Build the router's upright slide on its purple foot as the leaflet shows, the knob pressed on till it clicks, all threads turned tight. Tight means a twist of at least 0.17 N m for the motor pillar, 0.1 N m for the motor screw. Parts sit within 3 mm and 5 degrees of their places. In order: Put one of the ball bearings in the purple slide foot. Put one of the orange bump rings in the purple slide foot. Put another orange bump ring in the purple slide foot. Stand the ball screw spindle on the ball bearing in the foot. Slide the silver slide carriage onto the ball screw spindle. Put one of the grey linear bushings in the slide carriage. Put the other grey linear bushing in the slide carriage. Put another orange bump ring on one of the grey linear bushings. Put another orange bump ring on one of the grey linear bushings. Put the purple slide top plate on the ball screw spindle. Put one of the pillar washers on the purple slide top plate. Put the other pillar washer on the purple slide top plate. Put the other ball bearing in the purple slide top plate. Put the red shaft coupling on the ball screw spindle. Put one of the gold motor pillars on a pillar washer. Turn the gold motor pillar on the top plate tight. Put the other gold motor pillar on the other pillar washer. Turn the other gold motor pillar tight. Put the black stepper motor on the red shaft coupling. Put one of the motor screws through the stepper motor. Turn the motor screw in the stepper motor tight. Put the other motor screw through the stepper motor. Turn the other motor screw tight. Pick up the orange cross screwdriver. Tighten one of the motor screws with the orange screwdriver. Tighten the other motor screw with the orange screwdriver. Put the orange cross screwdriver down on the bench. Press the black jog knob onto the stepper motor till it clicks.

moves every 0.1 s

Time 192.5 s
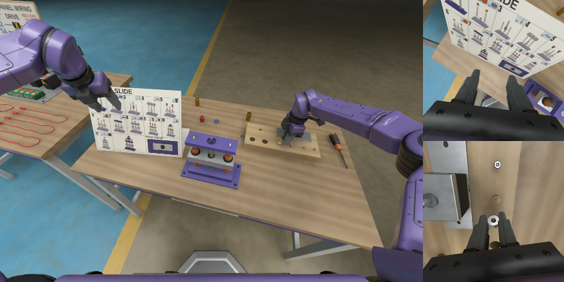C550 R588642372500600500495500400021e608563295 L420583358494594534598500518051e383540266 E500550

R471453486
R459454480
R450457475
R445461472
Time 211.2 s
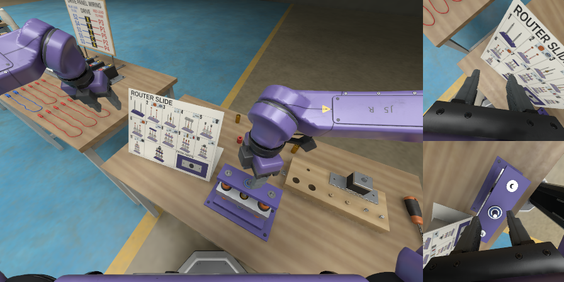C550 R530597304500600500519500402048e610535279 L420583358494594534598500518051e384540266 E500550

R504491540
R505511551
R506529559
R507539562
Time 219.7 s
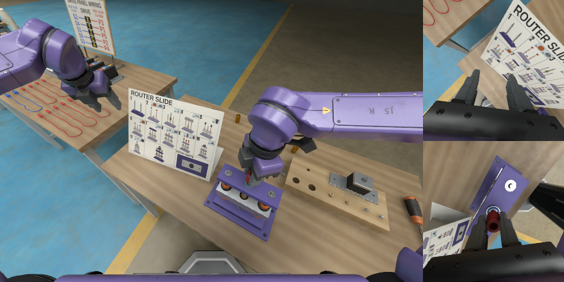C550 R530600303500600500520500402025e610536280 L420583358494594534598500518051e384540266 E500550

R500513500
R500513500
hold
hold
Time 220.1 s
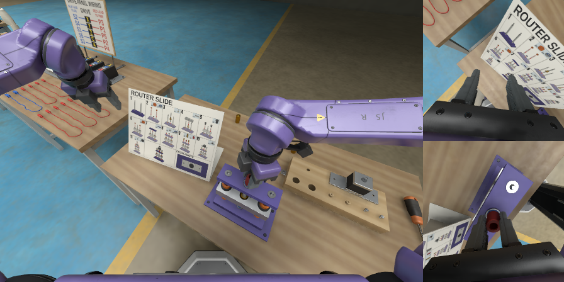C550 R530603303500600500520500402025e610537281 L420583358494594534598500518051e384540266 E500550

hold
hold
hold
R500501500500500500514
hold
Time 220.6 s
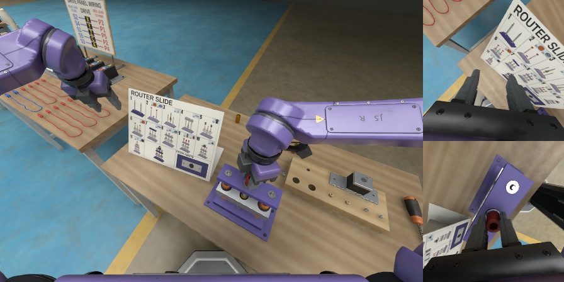C550 R530604303500600500520500402030e610537281 L420583358494594534598500518051e384540266 E500550

hold
hold
R500495500500500500507
R500488500
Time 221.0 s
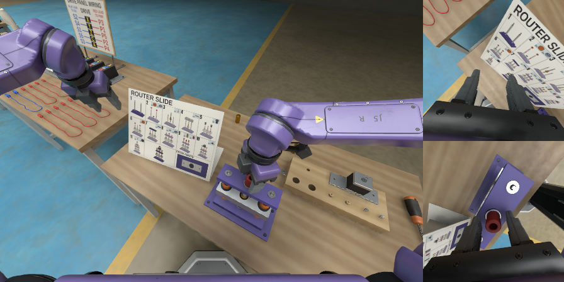C550 R530604303500600500520500402046e610537281 L420583358494594534598500518051e384540266 E500550

R503479502501496500500
R508472507500490500500
R516472514500483500500
R525479522500478500500
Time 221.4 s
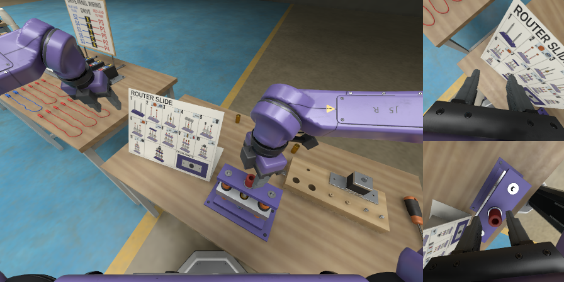C550 R531597304500600500527500404046e611536278 L420583358494594534598500518051e384540266 E500550

R533489528500475500500
R538498534500473500500
R542505536500473500500
R544509539500473500500
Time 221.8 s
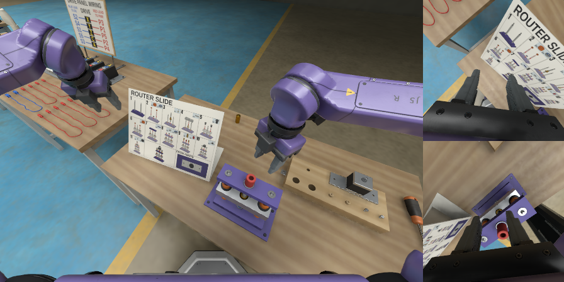C550 R541595313499600500551500414046e616538274 L420583358494594534598500518051e383540266 E500550

R545511539500473499500
R545511539500473499500
R544513539501473499500
R544515539501473499500
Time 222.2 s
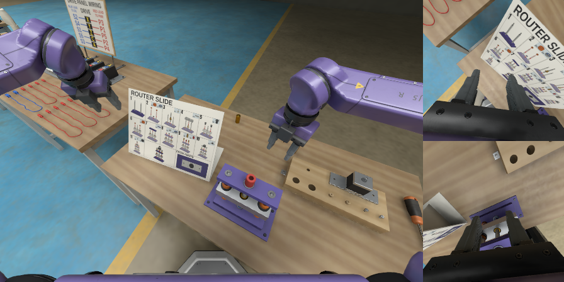C550 R555598325499600500573500432046e620542272 L420583358494594534598500518051e383540266 E500550

R543519538501473500500
R542522537501473499500
R541526536501473500500
R539529534501473499500
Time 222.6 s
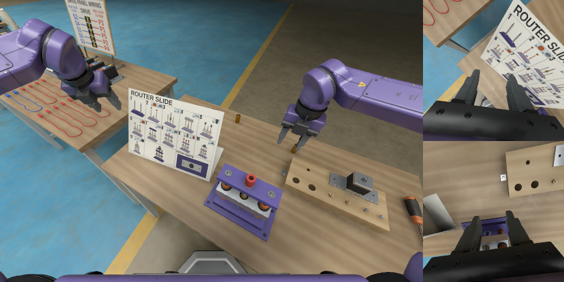C550 R567604336499600500589501455046e622545272 L420583358494594534598500518051e383540266 E500550

R538532533500473500500
R537535532500473499500
R537537532500473499500
R536538532501473499500
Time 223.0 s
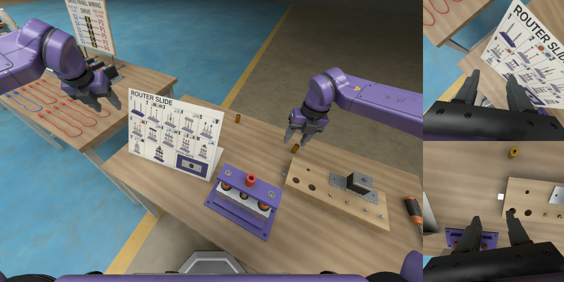C550 R578613346499600499598500481046e622549275 L420583358494594534598500518051e383540266 E500550

R536538532501473500500
R536538532501473500500
R536538532501473500500
R536539532501473500500
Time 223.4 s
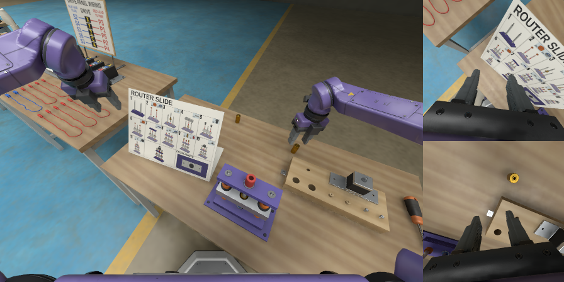C550 R589625355499600499600501509046e620553279 L420583358494594534598500518051e383540266 E500550

R535539531501473500500
R533540530501474500500
R528537525501478499500
R521532519501483499500
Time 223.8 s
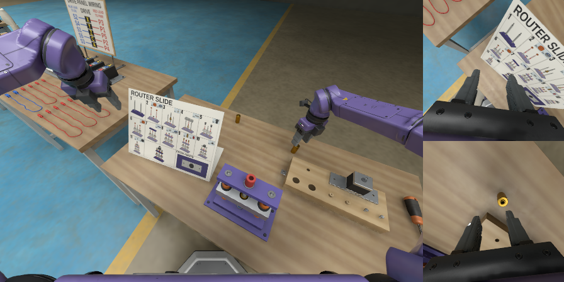C550 R599636364499600499594501535046e617558286 L420583358494594534598500518051e383540266 E500550

R513524513501489499500
R507514507501494500500
hold
hold
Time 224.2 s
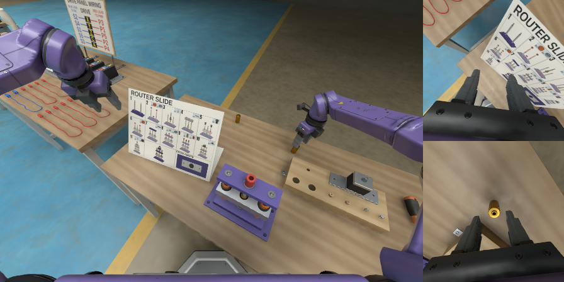C550 R603642367500600500590500544046e615561288 L420583358494594534598500518051e383540266 E500550

hold
hold
R499505503
R499510505
R499515505
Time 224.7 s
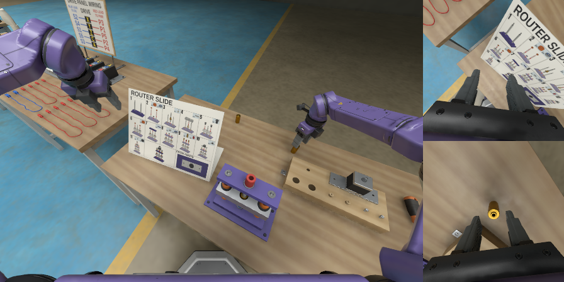C550 R603643368500600500590500544046e615562289 L420583358494594534598500518051e384540266 E500550

R499518503
R500519501
R500519500
R500519500
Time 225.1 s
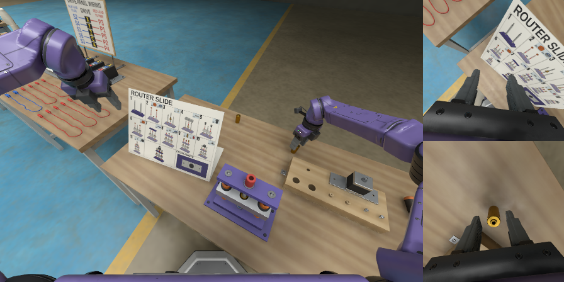C550 R602649369500600500590500544046e613565291 L420583358494594534598500518051e384540266 E500550

R500517500
R500512500
hold
hold
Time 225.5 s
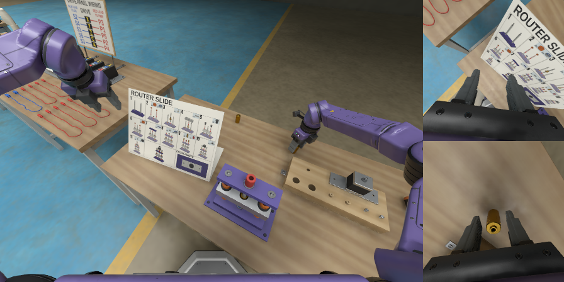C550 R602653369500600500590500544046e613567291 L420583358494594534598500518051e384540266 E500550

R500501500500500500460
R500500500500500500460
R500500500500500500460
R500500500
hold
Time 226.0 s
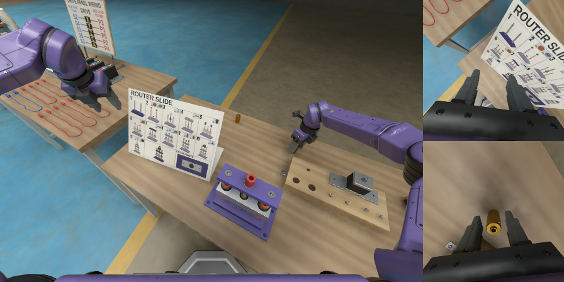C550 R602653369500600500590500544043e613567291 L420583358494594534598500518051e384540266 E500550

R500500500500500500472
hold
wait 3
R499494499500499500500
R495488497500497500500
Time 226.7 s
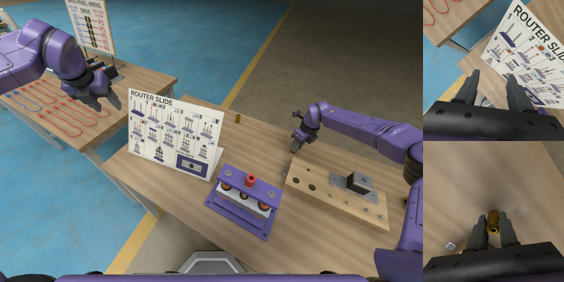C550 R602653369500600500590500544023e613567291 L420583358494594534598500518051e383540266 E500550

R486480490500492500500
R476475483500486500500
R466470477500480500500
R460468473500476500500
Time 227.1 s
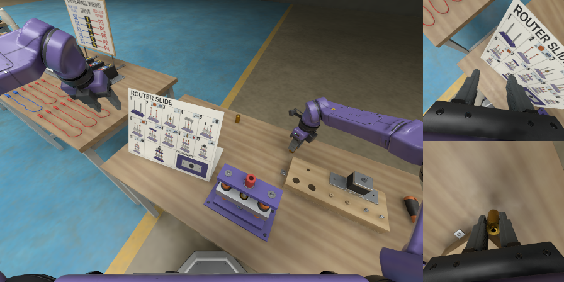C550 R596646364500600500583500557023e615562288 L420583358494594534598500518051e383539266 E500550

R457467472500474500500
R456468471499474500500
R456468470499473500500
R456468470499473500500
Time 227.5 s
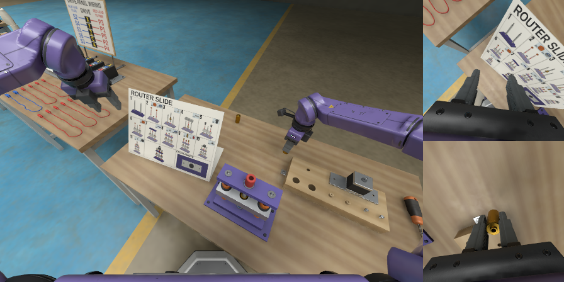C550 R583636356500600500564500577023e617556284 L420583358494594534598500518051e383539266 E500550

R456467470500473500500
R456467470500474500500
R456467470500474500500
R456468470499473500500
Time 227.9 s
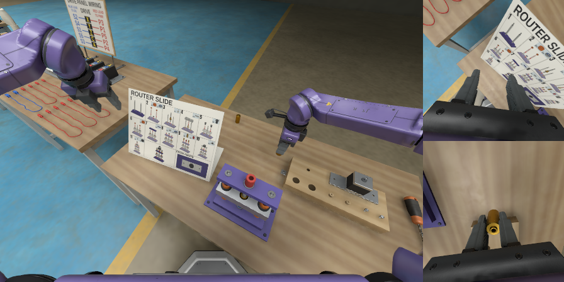C550 R570627347500600501541499591023e618551281 L420583358494594534598500518051e384539266 E500550

R456468470499473500500
R456468471499473500500
R456467471499473500500
R456467470499474500500
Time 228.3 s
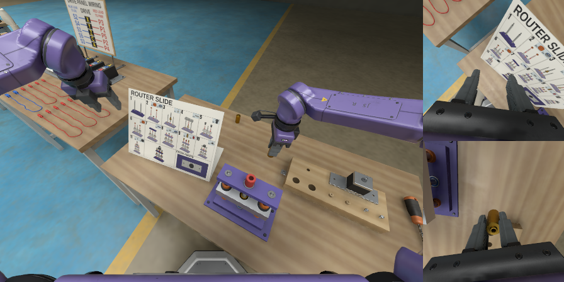C550 R556617338500600500514500599023e616546281 L420583358494594534598500518051e384539266 E500550

R456467470500474500500
R456468470500474500500
R456468470500473501500
R456468470499473501500
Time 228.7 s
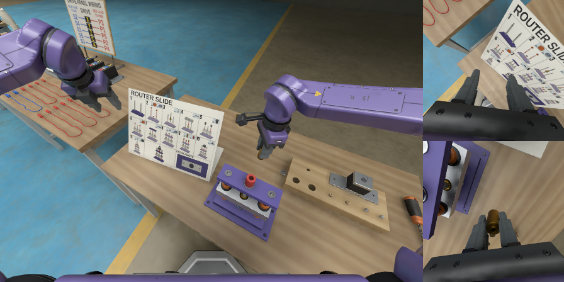C550 R543608330500600500487500599023e611540281 L420583358494594534598500518051e384539266 E500550

R456468471499473501500
R456468471500474500500
R456468471500474500500
R456468471500474500500
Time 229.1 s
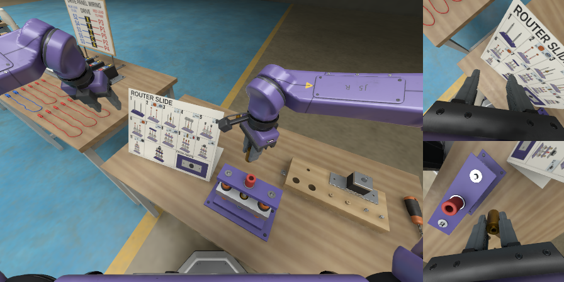C550 R530598321500600500461500592023e605534283 L420583358494594534598500518051e384539266 E500550

R457470471500474500500
R459473472499475500500
R465481476499479500500
R473488482499484501500
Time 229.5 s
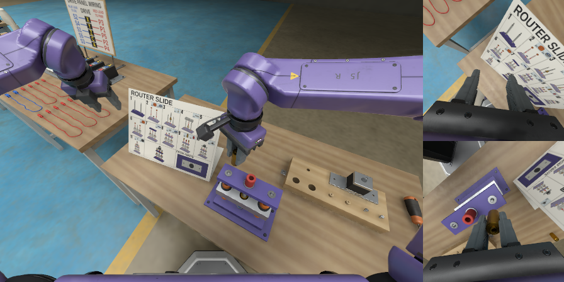C550 R518591313501600500439500579023e598529285 L420583358494594534598500518051e384539266 E500550

R484495489500490501500
R492498494
hold
hold
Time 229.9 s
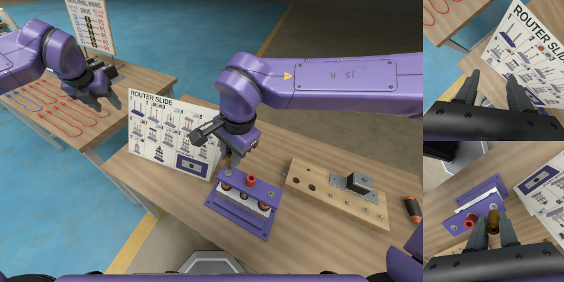C550 R515590311500600500434500575023e595528285 L420583358494594534598500518051e384539266 E500550

hold
hold
R501505500
R501511500
R502519500
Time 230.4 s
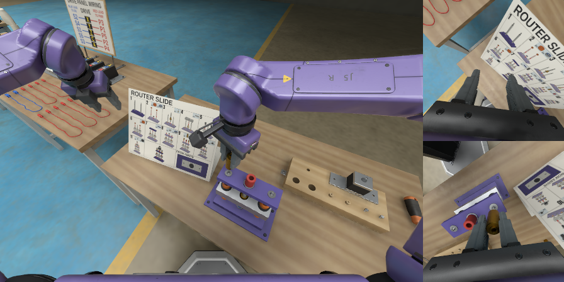C550 R515592311500600500434500575023e595529286 L420583358494594534598500518051e384540266 E500550

R501523500
R501521500
R500517500
R500512500
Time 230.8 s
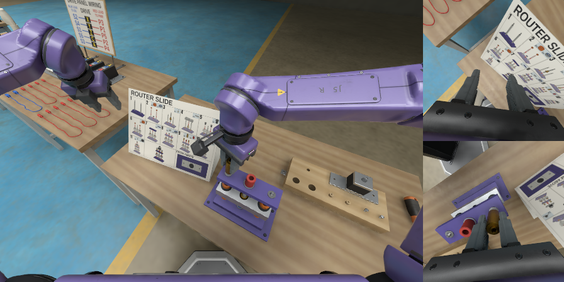C550 R516598311500600500434500575023e595531287 L420583358494594534598500518051e384540266 E500550

R500508500
R500506500
R500505500
hold
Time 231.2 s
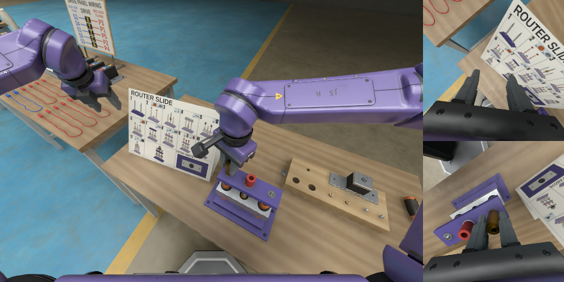C550 R516600311500600500434500575024e595532288 L420583358494594534598500518051e384540266 E500550

hold
hold
R500503500500522500500
R500503500500544500500
R500503500500564500500
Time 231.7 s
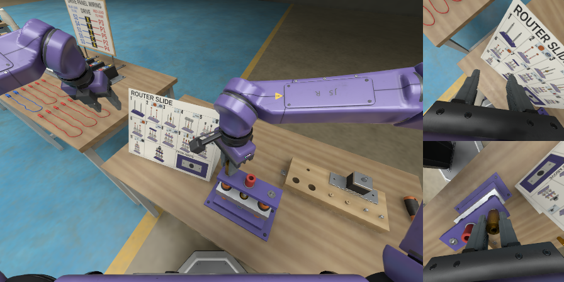C550 R515600311500600500453500588023e595532288 L420583358494594534598500518051e384540266 E500550

R501502500500573500500
R501502500500576499500
R501502500500577499500
R501502500500578500500
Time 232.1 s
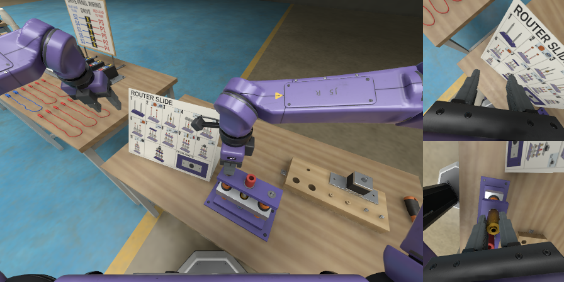C550 R516600311500600500528500596023e595531288 L420583358494594534598500518051e384540266 E500550

R501502499500578500500e497493496
R501501499500578500500
R500501499500578499500
R500501499500578500500
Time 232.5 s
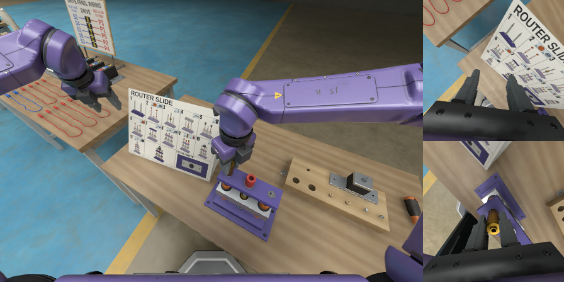C550 R516600311500600500588500547023e594529286 L420583358494594534598500518051e384540266 E500550

R500501499500578500500
R500501499500578500500
R500500499500578500500
R500500499500578500500
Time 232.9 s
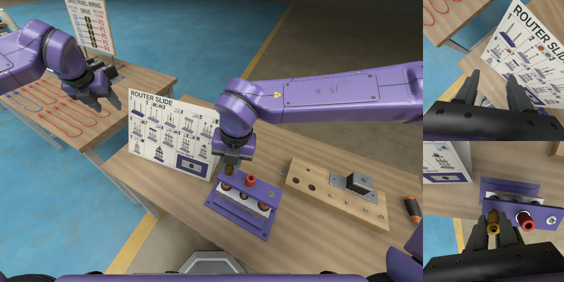C550 R516600311500600500595500470023e593527285 L420583358494594534598500518051e383540266 E500550

R500500499500578500500
R499500499500577500500
R499500499500577500500e494491493
R499499499500577500500
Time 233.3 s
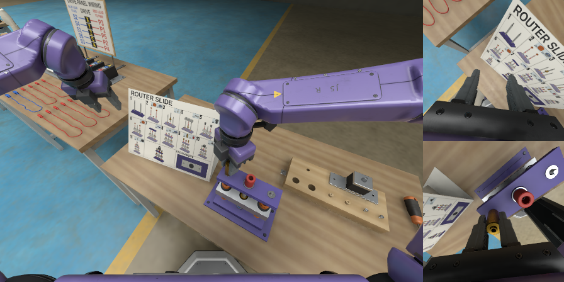C550 R516600311500600500545500411023e592526284 L420583358494594534598500518051e383540266 E500550

R499499499500577500500
R499499499500577500500
R499499499500574500500
R499499500500556500500
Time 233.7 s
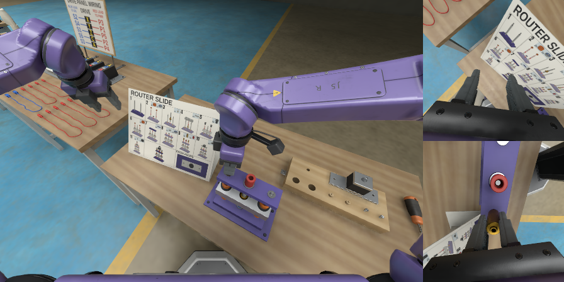C550 R516600311500600500469500405023e591523282 L420583358494594534598500518051e383539266 E500550

hold
hold
hold
hold
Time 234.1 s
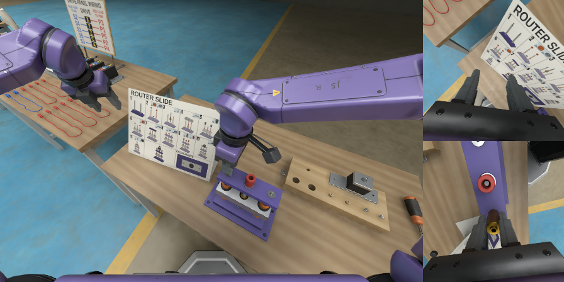C550 R516600311500600500450500413023e590522281 L420583358494594534598500518051e383539266 E500550

hold
R499499500500500500510
R499499500500500500507
hold
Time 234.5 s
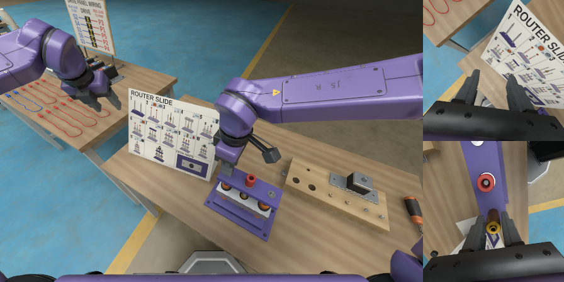C550 R516600311500600500450500414030e591522281 L420583358494594534598500518051e384539266 E500550

hold
R500500500500496500500
R500500500500478500500
R500500500500456500500
R500500500500438500500
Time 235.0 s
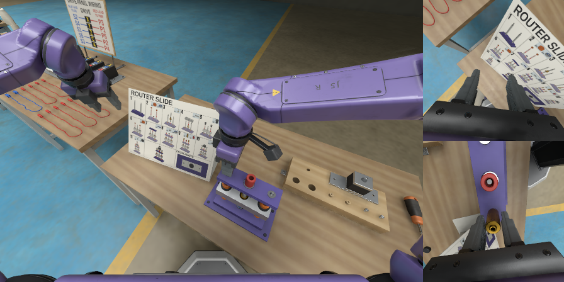C550 R515600311500600500464500407030e591522281 L420583358494594534598500518051e384539266 E500550

R500500500499428500500
R500500500500425500500
R500500500500424500500
R500500500500423500500
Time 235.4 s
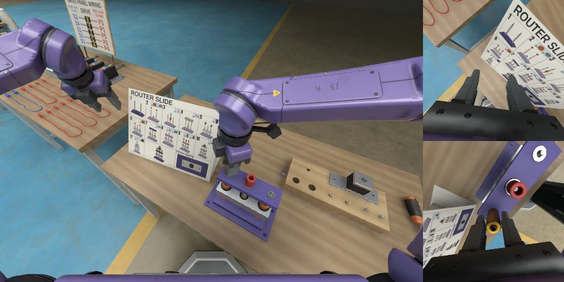C550 R516600311500600500537500407030e592525284 L420583358494594534598500518051e384539266 E500550

R500500500500423500500
R501500500500423500500
R500500500500423500500
R500500500500423500500
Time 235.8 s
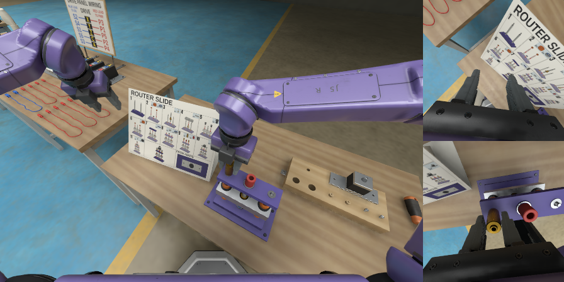C550 R516600311500600500592500461030e593527285 L420583358494594534598500518051e384539266 E500550

R500501500500423500500e501504503
R500500500499423500500
R500500500500423500500
R500500500499423500500
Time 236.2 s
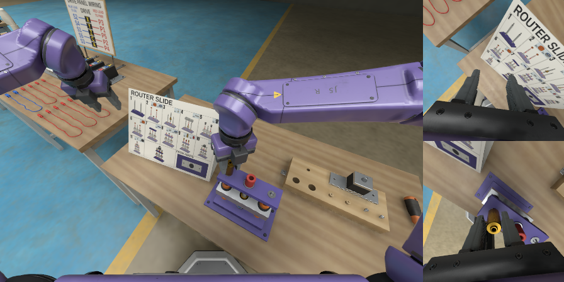C550 R516600311501600500592500539030e594529286 L420583358494594534598500518051e384540266 E500550

R500500500500424501500
R501500500499424500500
R501500500500423501500
R500500500500423500500
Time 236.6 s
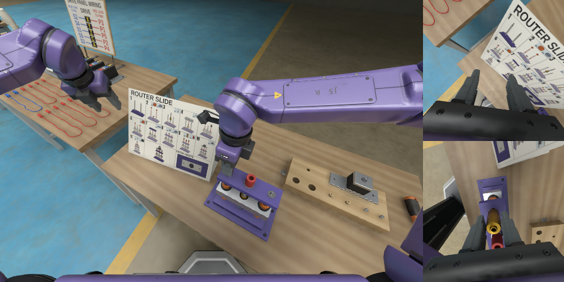C550 R516600311500600500537500593030e595530287 L420583358494594534598500518051e384540266 E500550

R500500500500423500500
R500500500500423500500
R500500500499423500500
R500500500499423500500
